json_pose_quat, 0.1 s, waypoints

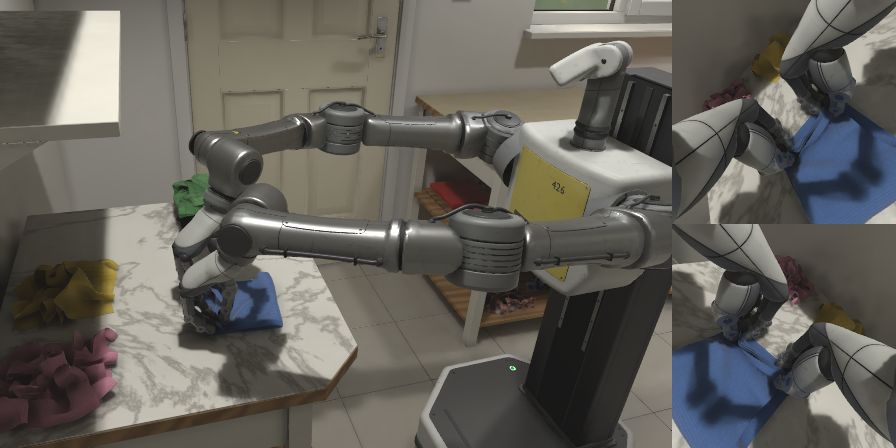R 804 -40 821, -17 1 -99, 95 25 -16, 1, tips 17 42 134, 25 59 136, 6 59 135, -11 59 132. L 804 58 821, -17 -1 -99, -96 25 16, 4, tips 17 -41 134, 25 -60 136, 7 -60 136, -11 -60 131. Base. Camera 893 872 1457, -30 -82 -49, -95 31 5
{"right": {"position": [0.804, -0.040, 0.821], "rotation": [0.071, -0.610, -0.788, 0.046], "gripper": 0.001, "thumb": [0.017, 0.042, 0.134], "index": [0.025, 0.059, 0.136], "middle": [0.006, 0.059, 0.135], "ring": [-0.011, 0.059, 0.132]}, "left": {"position": [0.804, 0.058, 0.821], "rotation": [0.071, 0.611, -0.787, -0.047], "gripper": 0.004, "thumb": [0.017, -0.041, 0.134], "index": [0.025, -0.060, 0.136], "middle": [0.007, -0.060, 0.136], "ring": [-0.011, -0.060, 0.131]}, "base": [0.000, 0.000, 0.000]}

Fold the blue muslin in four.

{"right": {"position": [0.818, -0.037, 0.821], "rotation": [0.005, -0.617, -0.787, 0.009], "gripper": 0.018, "thumb": [0.016, 0.032, 0.134], "index": [0.025, 0.068, 0.135], "middle": [0.006, 0.069, 0.135], "ring": [-0.011, 0.069, 0.131]}, "left": {"position": [0.818, 0.056, 0.821], "rotation": [0.006, 0.617, -0.787, -0.009], "gripper": 0.021, "thumb": [0.016, -0.031, 0.134], "index": [0.025, -0.069, 0.135], "middle": [0.007, -0.069, 0.135], "ring": [-0.011, -0.070, 0.131]}}
